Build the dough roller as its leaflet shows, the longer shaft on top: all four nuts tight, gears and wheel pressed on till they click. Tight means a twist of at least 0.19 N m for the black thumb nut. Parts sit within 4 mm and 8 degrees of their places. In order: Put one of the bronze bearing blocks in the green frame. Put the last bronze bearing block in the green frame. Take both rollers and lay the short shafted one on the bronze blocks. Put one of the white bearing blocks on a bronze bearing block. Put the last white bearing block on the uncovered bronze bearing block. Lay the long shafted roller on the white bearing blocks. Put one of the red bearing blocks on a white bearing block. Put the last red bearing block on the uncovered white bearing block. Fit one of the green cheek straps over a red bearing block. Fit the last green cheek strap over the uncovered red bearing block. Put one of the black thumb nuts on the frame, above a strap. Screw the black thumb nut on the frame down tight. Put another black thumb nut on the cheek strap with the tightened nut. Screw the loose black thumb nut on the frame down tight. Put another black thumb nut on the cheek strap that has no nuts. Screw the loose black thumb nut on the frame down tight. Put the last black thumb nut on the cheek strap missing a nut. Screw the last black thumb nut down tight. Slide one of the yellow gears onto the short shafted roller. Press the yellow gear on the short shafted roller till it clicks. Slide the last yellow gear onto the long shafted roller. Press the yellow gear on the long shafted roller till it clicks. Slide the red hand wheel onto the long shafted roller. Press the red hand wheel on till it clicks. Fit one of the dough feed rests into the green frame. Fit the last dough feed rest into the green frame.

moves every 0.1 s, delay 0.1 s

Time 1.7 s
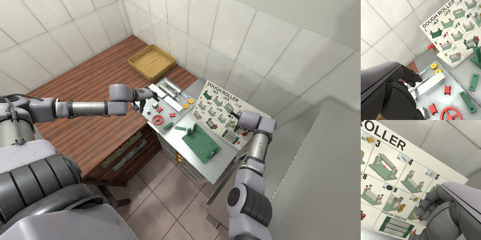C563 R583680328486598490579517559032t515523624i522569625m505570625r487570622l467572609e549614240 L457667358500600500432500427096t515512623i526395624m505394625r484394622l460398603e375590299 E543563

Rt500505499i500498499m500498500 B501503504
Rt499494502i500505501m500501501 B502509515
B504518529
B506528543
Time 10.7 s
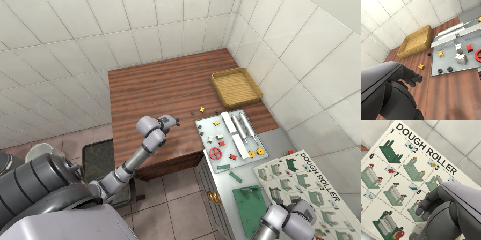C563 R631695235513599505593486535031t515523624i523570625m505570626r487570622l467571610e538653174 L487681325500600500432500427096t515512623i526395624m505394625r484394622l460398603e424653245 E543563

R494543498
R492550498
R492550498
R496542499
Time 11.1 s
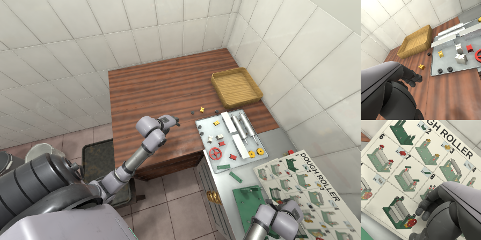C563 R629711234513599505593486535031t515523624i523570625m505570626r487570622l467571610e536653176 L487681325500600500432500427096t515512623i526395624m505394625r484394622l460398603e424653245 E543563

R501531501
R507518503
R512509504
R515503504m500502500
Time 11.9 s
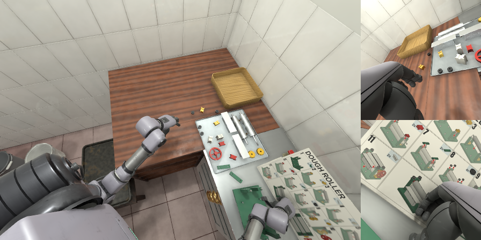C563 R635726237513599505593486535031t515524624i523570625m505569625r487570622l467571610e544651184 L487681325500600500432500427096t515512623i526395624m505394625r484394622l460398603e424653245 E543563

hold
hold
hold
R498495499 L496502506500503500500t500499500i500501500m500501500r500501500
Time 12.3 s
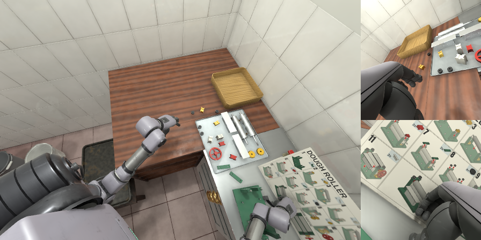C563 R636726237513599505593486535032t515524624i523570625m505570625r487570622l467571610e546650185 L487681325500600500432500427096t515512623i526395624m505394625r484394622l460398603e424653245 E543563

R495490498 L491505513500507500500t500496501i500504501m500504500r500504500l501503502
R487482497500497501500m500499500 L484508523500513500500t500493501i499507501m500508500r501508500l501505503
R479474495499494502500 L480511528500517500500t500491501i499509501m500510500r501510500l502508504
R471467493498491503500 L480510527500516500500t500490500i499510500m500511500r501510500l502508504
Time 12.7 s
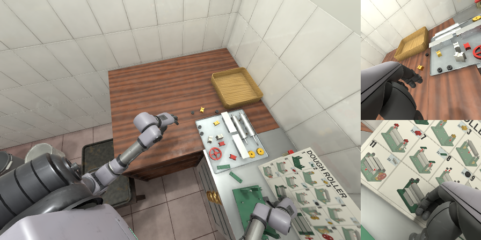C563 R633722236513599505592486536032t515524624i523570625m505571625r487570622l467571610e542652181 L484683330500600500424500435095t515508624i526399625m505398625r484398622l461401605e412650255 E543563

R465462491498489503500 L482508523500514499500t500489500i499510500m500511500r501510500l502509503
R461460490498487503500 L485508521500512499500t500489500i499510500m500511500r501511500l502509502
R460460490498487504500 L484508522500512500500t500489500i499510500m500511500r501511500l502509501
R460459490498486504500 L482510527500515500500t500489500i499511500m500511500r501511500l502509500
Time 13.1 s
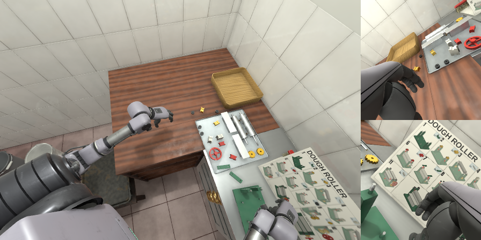C563 R619706233508600504586491550031t515524624i523570625m505570625r487570622l467571610e530654169 L476687341500600500412500453069t515495624i524412626m505412625r485411622l463412609e397639273 E543563

R462461490498486504500 L480511530500517500500t500489500i499511500m500511500r501511500l502509500
R463463490497487504500 L482508525500514500500t500490500i499511500m500511500r501511500l502510500
R466466491497489504500 L488505516500509499500t500491500i500505500m500505500r500505500l501506500
R474474494498491503500 L494503508500505499500t500498500i500505500m500505500r500505500l501505500
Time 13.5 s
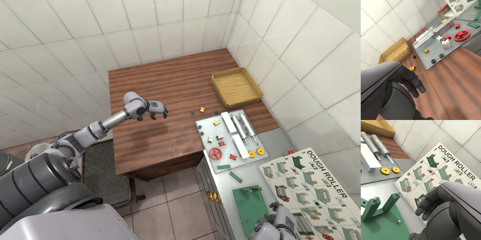C563 R602689228503600502575497566031t515524624i523570625m505570625r487570622l467571610e521653159 L468691352500600500404500473042t515482624i523425626m505425625r487425622l466424609e393631286 E543563

R484483496499494502500 Lt500497500
R493492498 Li500504499
R498498499 Lt501487497i499507498m500504499
R500500500500500501500 Lt500499500i500500499m500500499
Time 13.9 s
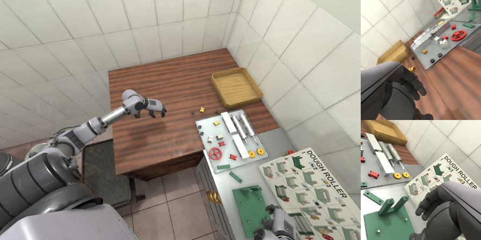C563 R594681226501600500568500573031t515524624i523570625m505570625r487570622l467571610e518653157 L466692354501600500402500478033t515478624i523430626m505430625r487430622l467429609e393629288 E543563

Li500498500m500499500
R500500500 Li500496501
hold
hold
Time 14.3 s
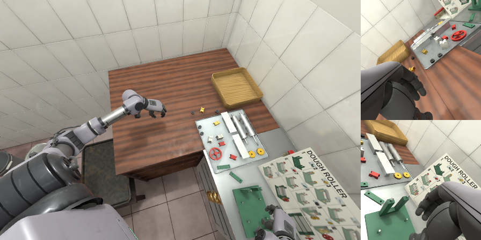C563 R593681226500600500568500573031t515524624i523570625m505570625r487570622l467571610e519653157 L466692354500600500403500478031t515476624i523430625m505430625r487430622l467429609e393629288 E543563

B501502496
B504507487
B510516473
B515524458
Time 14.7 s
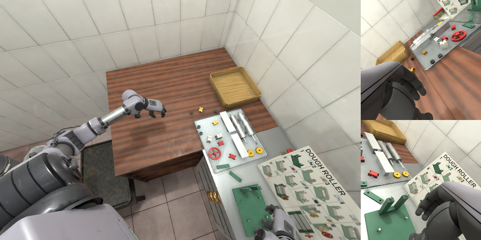C563 R596676227500600500568500574031t515524624i523570625m505570625r487570622l467571610e522648157 L467687355500600500403500477032t515477624i523430625m505430625r487430622l467429609e394624286 E543563

B520531446
B524536437
B527540430
B528541427
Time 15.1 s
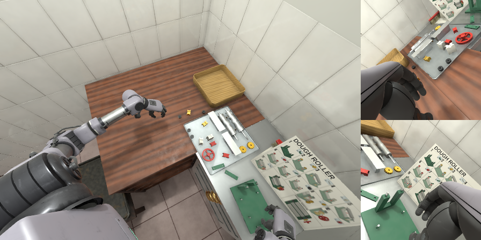C564 R590682224500600500572500570031t515524624i523570625m505570625r487570622l467571610e514654157 L469693358500600500402500482032t515477624i523430625m505430625r487430622l467429609e391631291 E543563

B528540428
B526539431
B524536435
B521531445
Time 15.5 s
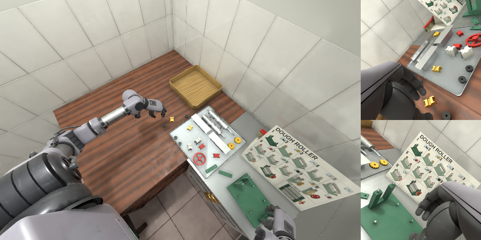C563 R591681226500600500571500571031t515524624i523570625m505570625r487570622l467571610e516653158 L468692358500600500402500481032t515477624i523430625m505430625r487430622l467429609e392630290 E543563

B516524457
B511517470
B506509484
hold
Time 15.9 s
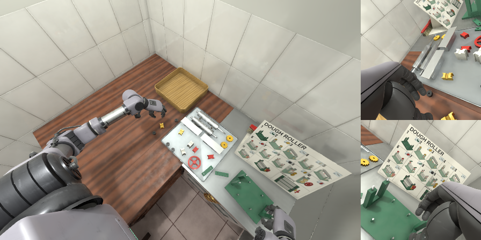C563 R590683225500600500569500572031t515524624i523570625m505570625r487570622l467571610e515655157 L464694355500600500402500479032t515477624i523430625m505430625r487430622l467429609e390632288 E543563

hold
hold
hold
hold
hold
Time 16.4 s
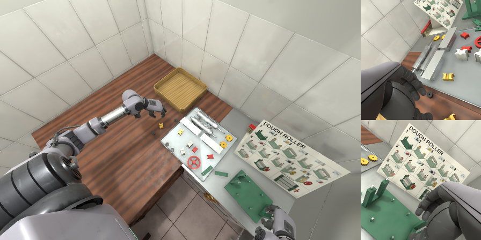C563 R590683226500600500568500573031t515524624i523570625m505570625r487570622l467571610e515655157 L463694354500600500402500478032t515477624i523430625m505430625r487430622l467429609e390632288 E543563

L500508500
L500517500
L500529500
L500539501
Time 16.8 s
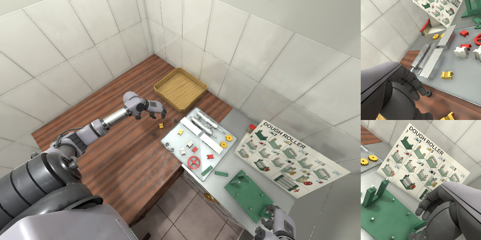C563 R590683226500600500568500573031t515524624i523570625m505570625r487570622l467571610e515655157 L463699354501600500402500478032t515477624i523430625m505430625r487430622l467429609e392634287 E543563

L500548501
L501550501
L501548500
L500541500
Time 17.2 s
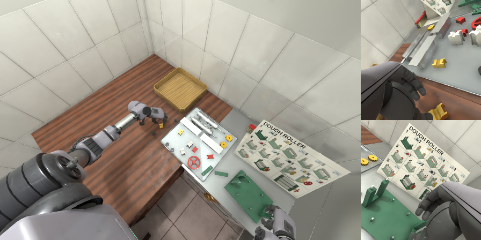C563 R590683226500600500568500573031t515524624i523570625m505570625r487570622l467571610e515655157 L464720355501600499402501478032t515477624i523430625m505430625r487430622l467429609e404642284 E543563

L500530500501501501500
L500520500
L500512500
L500507500
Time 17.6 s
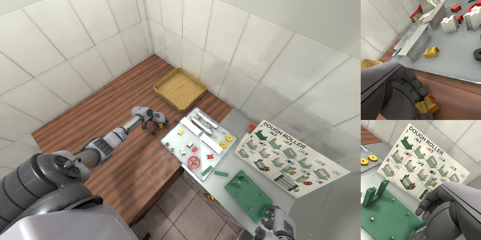C563 R590683226500600500568500573031t515524624i523570625m505570625r487570622l467571610e515655157 L464732355500600500402500479032t515477624i523430625m505430625r487430622l467429609e414645285 E543563

L500503500
hold
hold
Lt500496500i500503500m500503500r500504500l501503500
Lt500495500i500504500m500505500r500505500l501505500
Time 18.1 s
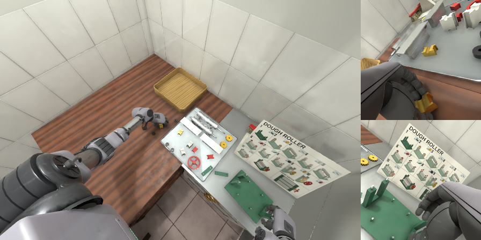C563 R590683226500600500568500573031t515524624i523570625m505570625r487570622l467571610e515655157 L464733355500600500402500479032t515476624i523430625m505430625r487430622l467429609e415646285 E543563

Lt500495500i500505500r500505500
Lt500495500i500505500m500505500r500505500l501505500
Lt500501500i500505500m500505500r500505500l501505500
Li500505500m500505500r500505500l501505500
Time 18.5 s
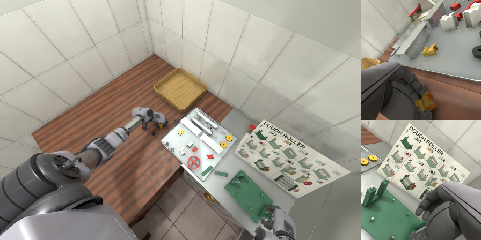C563 R590683226500600500568500573031t515524624i523570625m505570625r487570622l467571610e515655157 L463733355500600500402500479022t515472625i522435625m505435625r488436622l468435609e415646285 E543563

Lt500493498i500502499m500501499l501504500
Lt501480495i500505498m500501499
Lt503470490i499510496m500503498
Lt503472489i499513495m500506497r500505498
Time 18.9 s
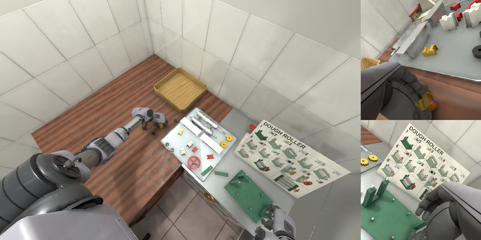C563 R590683226500600500568500573031t515524624i523570625m505570625r487570622l467571610e515655157 L463733355500600500402500479019t515470624i522436625m505436625r488439622l469440609e415646285 E543563

Li499516495m500509497l500501500
Lt503475490m500510496
Li499517494m500511496r500502499
hold
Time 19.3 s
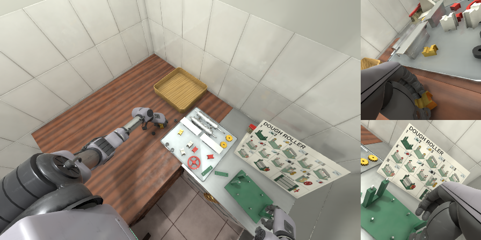C563 R590683226500600500568500573031t515524624i523570625m505570625r487570622l467571610e515655157 L463733355500600500402500479018t515468624i522435625m505435625r488442621l469440609e415646285 E543563

L500497501
L501492501
L505482503500502500500
L511470505500506500500
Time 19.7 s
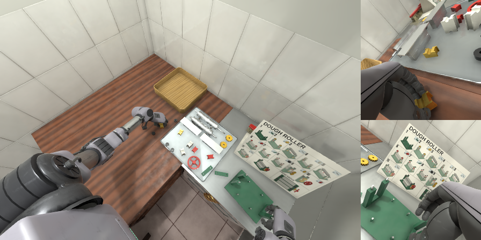C563 R590683226500600500568500573031t515524624i523570625m505570625r487570622l467571610e515655157 L464730355500600500402500479018t515468624i522436625m505435625r488442621l469441609e414646285 E543563

L517457508500509500500
L523449510500512500500
L526447511500513500500
L527447511499513500500
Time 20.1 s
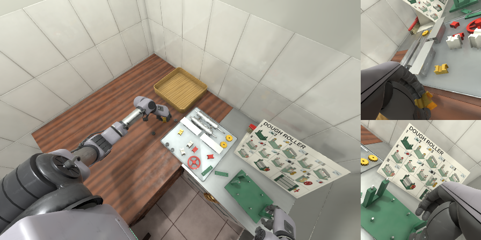C563 R590683226500600500568500573031t515524624i523570625m505570625r487570622l467571610e515655157 L472711358500600501400500494018t515468624i522436625m505435625r488442621l469441609e413643289 E543563

L522456509499511500500r500500501
L516468507500508499500
L509482504500505499500
Lr500503499
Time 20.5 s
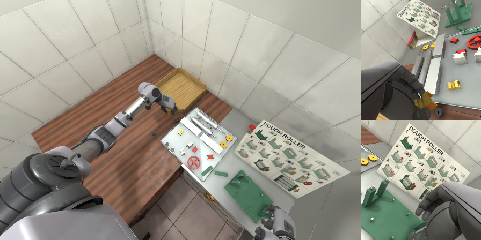C563 R590683226500600500568500573031t515524624i523570625m505570625r487570622l467571610e515655157 L480695362500600501400500508018t515468624i522436625m505435625r488442622l469441609e417640296 E543563

hold
hold
hold
B499499498
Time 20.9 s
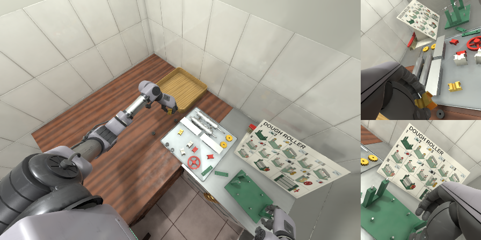C563 R590683226500600500568500573031t515524624i523570625m505570625r487570622l467571610e515655157 L481694362500600500400500509018t515468624i522436625m505435625r488443621l469441609e418640297 E543563

B497496490
B495493478
B492489467
B489486456
